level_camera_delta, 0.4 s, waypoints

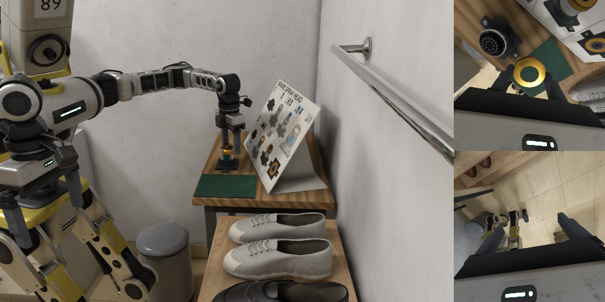R -308 329 503, 0 100 0, -31 0 -95, 110. L -4 449 1078, 0 100 0, 50 0 -86, 62. Base. Camera 1378, -2 39 92, 100 4 0

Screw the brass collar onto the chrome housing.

R499500500 L490490555500411501490 B500500500
